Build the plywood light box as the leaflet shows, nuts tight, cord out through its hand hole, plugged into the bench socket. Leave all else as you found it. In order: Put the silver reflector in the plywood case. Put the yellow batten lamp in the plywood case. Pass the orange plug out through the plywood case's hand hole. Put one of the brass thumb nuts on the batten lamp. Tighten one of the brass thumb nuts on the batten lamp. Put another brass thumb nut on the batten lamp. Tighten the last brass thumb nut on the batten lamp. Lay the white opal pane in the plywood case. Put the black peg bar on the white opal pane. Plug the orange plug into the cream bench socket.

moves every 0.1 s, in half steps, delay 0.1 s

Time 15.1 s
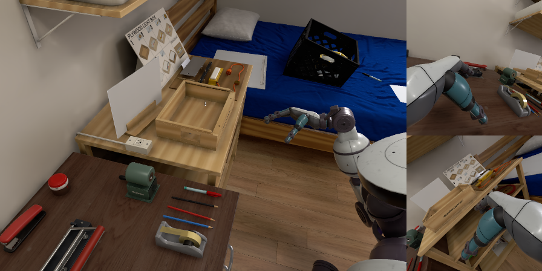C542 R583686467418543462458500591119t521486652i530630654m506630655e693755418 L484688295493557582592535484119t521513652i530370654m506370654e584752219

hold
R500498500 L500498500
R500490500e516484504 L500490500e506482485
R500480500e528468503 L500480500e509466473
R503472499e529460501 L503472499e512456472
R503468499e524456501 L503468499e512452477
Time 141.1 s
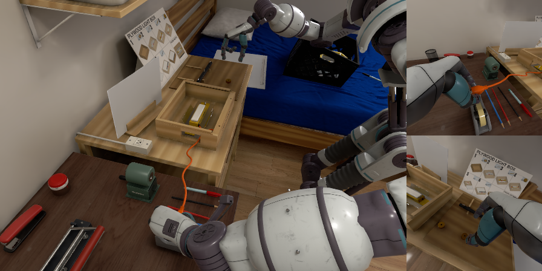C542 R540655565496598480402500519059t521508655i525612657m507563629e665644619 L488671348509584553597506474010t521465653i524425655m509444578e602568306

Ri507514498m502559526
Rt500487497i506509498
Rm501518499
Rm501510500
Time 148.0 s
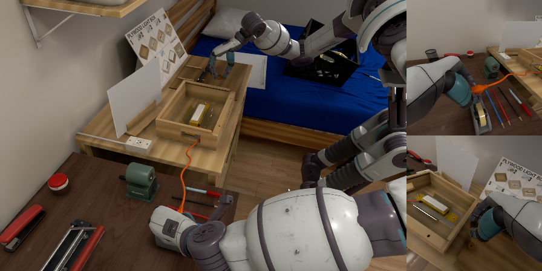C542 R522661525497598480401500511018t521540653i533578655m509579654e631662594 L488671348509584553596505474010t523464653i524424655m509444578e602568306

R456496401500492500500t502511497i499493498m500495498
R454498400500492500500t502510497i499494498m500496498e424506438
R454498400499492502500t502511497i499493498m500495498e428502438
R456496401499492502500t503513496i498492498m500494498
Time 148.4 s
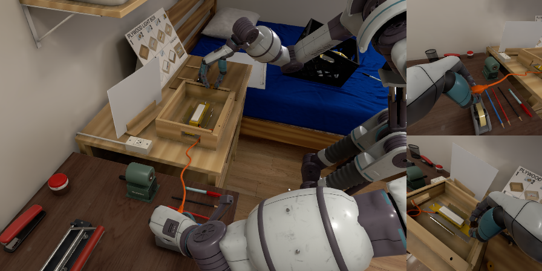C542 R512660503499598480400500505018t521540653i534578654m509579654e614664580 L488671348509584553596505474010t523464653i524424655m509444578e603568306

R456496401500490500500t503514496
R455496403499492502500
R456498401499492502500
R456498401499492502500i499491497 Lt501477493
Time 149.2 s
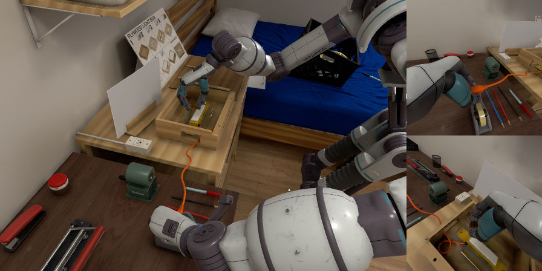C542 R494662464501598480400500493017t521540653i534577654m509578654e590661552 L488671348509584553597505474010t523464653i524424655m509444578e602568306

R493564478
R496574491
R496574494499500502500
R500556496
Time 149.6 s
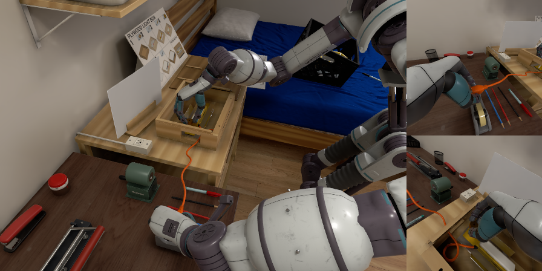C542 R493676460502598479400500493017t521540653i534577654m509578654e595665549 L488671348509584553597506474010t522464653i524424655m509444578e603568306

R501524498
Rt502513496 Lt501477493i504523492
Rt502509497i498494498m500496498
hold
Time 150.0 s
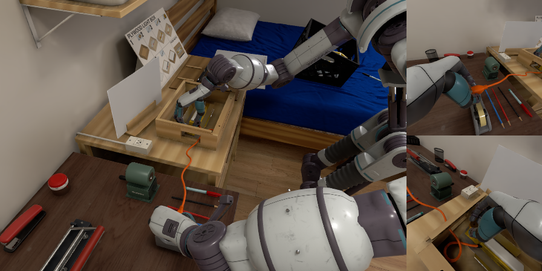C542 R493679460501598479400500493017t521540653i534577654m509578654e596666549 L488671348509584553597506474010t522464653i524424655m509444578e603568306

R500500500t502509498
Rm500497499
hold
hold
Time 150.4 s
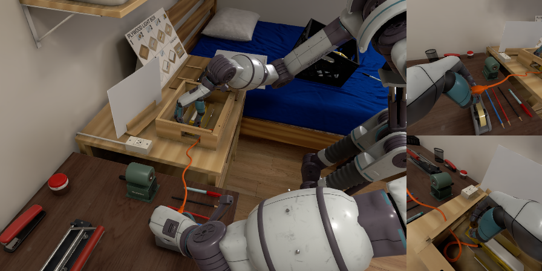C542 R493680460501598479400500493018t521539653i534577654m509578654e596666549 L488671348509584553597506474010t522464653i524424655m509444578e602568306

R503502504
R504504506501500498500
R502510505
R501512503
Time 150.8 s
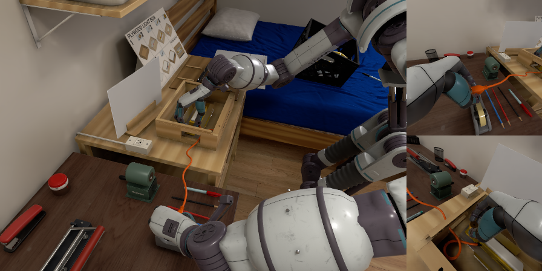C542 R493680461502598480400500493018t521539653i534577654m509578654e596667549 L488671348509584553597506474010t521464653i524424655m509444578e602568306

R502514501
R501520503500504500500t502511497m500496499
R501522503500518500500t502513497i498492498
R502522501501530498500t501514496m500495499e512516477
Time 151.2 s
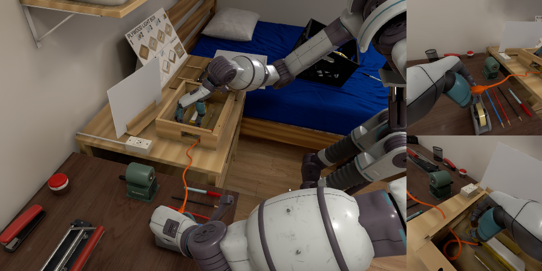C542 R493683461500598479400500498017t522540653i534578654m509578654e598668548 L488671348509584553597506474010t521464653i524424655m509444578e602568306

R501508498500536500500t501512497i499493498m500496499
R501502498502536501500t501514496i499492498
R501500498502536501500t501515495m500496498
R501500498500534500500
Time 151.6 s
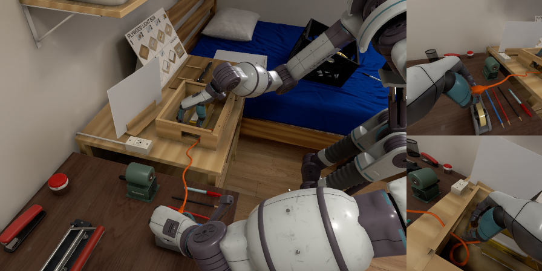C542 R493684461495598480403500524017t522540653i534577654m509577654e600671540 L488671348509584553597506474010t521464653i524424655m509444578e603568306

R500500500500522500500
hold
Rt502512497i498494498m500496499
Rt502514496i498493497
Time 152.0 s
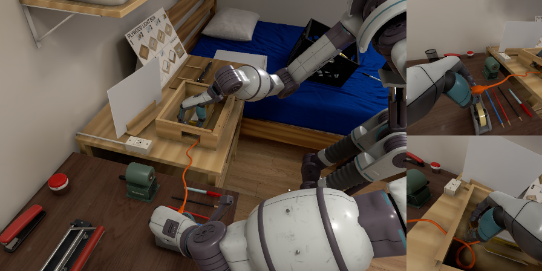C542 R493684461493598480406500534017t521540653i534577654m509578654e601672537 L488671348509584553597506474010t521464653i524424655m509444578e603568306

Rt502511497i499494498
Rt500504499i500498499m500499499
Rt499500500i500500501m500501500
Rt500499500i500501501
